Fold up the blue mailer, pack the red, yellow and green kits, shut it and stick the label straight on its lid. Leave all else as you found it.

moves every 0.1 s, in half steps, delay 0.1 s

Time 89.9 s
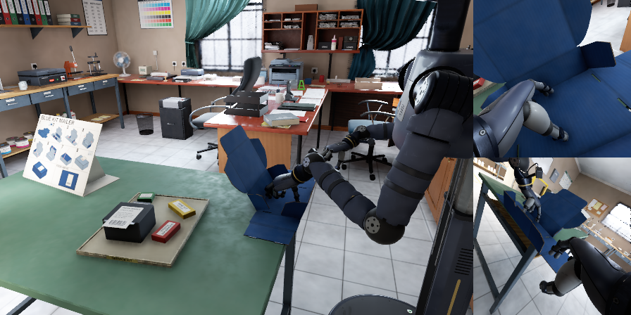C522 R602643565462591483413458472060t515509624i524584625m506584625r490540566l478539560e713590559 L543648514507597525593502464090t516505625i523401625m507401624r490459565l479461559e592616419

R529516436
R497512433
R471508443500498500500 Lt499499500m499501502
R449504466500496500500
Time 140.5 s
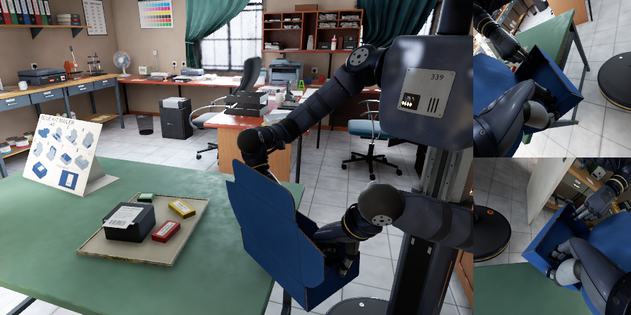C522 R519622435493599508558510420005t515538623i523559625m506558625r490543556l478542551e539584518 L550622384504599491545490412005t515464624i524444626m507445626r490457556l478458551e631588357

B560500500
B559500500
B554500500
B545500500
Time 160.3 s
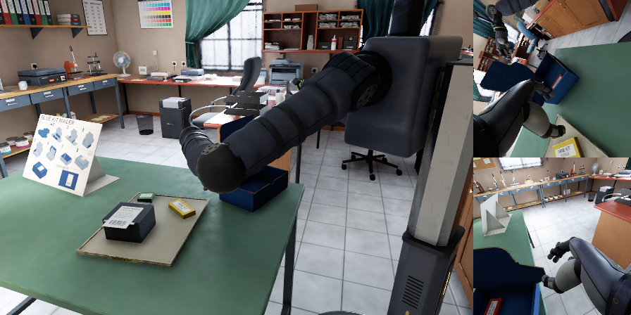C522 R536592579443574464447499585036t515522624i523572625m506572625r491540566l479539560e640598544 L476616484484596521426503432066t515494625i524413625m506413625r490460565l478461560e492561387

L394508525489508500500
L410524525491506500500
L430544523
L450552519497500501500
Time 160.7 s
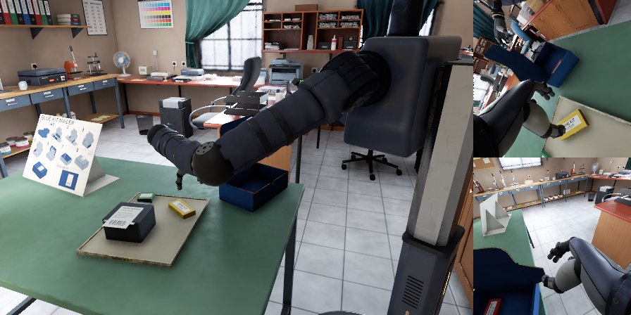C522 R536593579443574464447500585036t515522624i523572625m506572625r491540566l479539560e640598544 L457621489486598517423500436066t515494625i524413625m506413625r490460566l478461560e488566405

L466544513497500501500
L479528508
hold
L500504500
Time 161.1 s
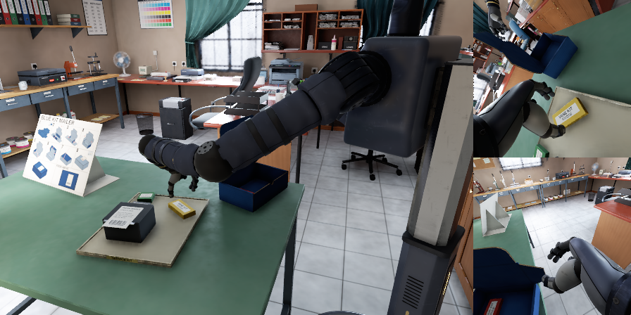C522 R536593579443574464447500585036t515522624i523572625m506572625r491540566l479539560e640598544 L452628491486598516423500436066t515494625i524413625m506413625r490460566l478461560e488568413

L501500498
hold
L497510501
L496528505500498500500
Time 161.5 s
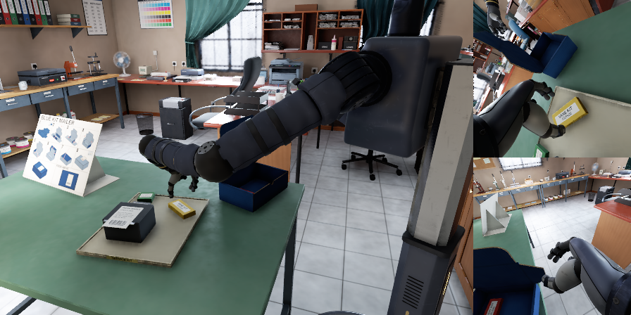C522 R536593579443574464447500585036t515522624i523572625m506572625r491540566l479539560e640598544 L451629490486598516423499436066t515494625i524413625m506413625r490460566l478461560e488569413

L494546508
L492562512500498500500
L491562511t500497500i500506500m500505500
L494552508
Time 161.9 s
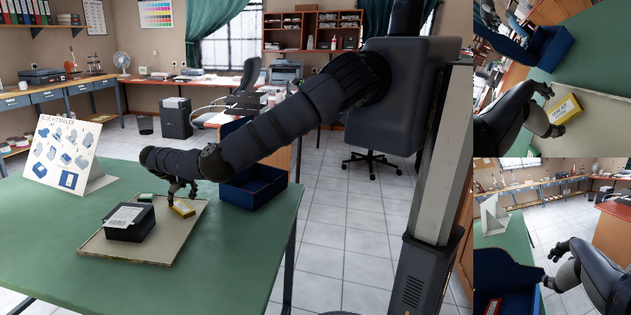C522 R536593579443574464447500585036t515522624i523572625m506572625r491540566l479539560e640598544 L450640493486598516424500435065t515493625i524414625m506414625r490460566l478461560e490572420

L496534505i500506500m500505500
L497520503t500497500i500505500m500505500
L499510502i500505500m500505500
L499506502t499497500i500505500m500505500
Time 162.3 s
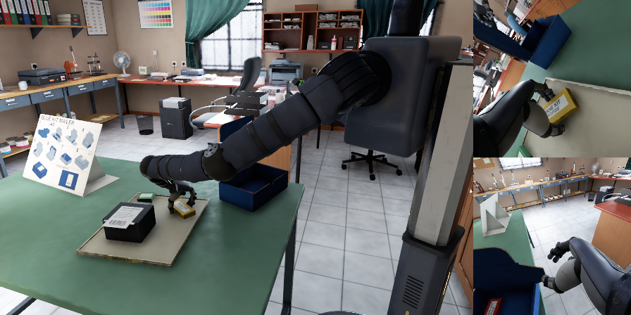C522 R536593579443574464447500585036t515522624i523572625m506572625r491540566l479539560e640598544 L449646493486598516424499435054t516489625i524421625m506420625r490460566l478461560e491574425

Lt499497500i500505500m500505500
L497502501t500496500i500505500m500505500
L498502499t500496500i500505500m500505500
Lt500500499m500500499
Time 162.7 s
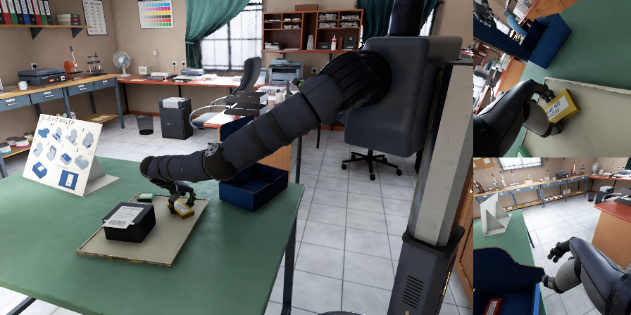C522 R536593579443574464447500585036t515522624i523572625m506572625r491540566l479539560e640598544 L449646494486598516424500435048t515488625i524425625m506425626r490460566l478461560e491574425

L501492498t500496499i500501500m500502499
L501478498t501491499i500502500m500504499r500500498l501500498
L504452495t501486499i499504499m500506499r500500497e489484462
L509426489t500488499l501499497e486474443
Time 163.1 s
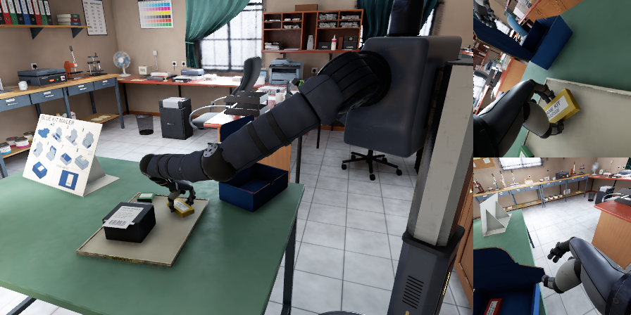C522 R536593579443574464447500585036t515522624i523572625m506572625r491540566l479539560e640598544 L449641493485598516424499435046t515486624i524425626m506425625r490460564l479461558e490572421

L519406482t500487499i499507499m500508498r500500497
L530400478500498500500r500500497l501500497
L548412476500496500500r500500497l500500498
L575430475501494498500i500506499r500500497l500500498
